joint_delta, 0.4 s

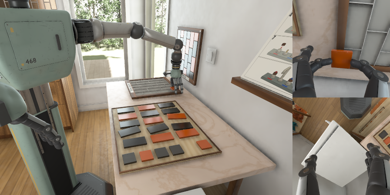R joints -36 134 44 117 -72 29 61, 469 -289 290, 0 0 -100, 0 100 0, 126, tips 0 -75 145, 23 74 147, 0 74 147, -23 74 147. L joints 90 78 -115 54 -69 16 23, 397 730 48, 3 -3 -100, -70 71 -4, 42, tips 0 31 130, 23 -78 145, 0 -29 131, -23 -78 145. Torso joints 794. Base. Camera 782 -355 520, -45 78 -44, 87 50 0

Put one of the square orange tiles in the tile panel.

R500499500500500500500500 L464475485407518558448485t500488495i500500500m500517493r500500500 B500500500
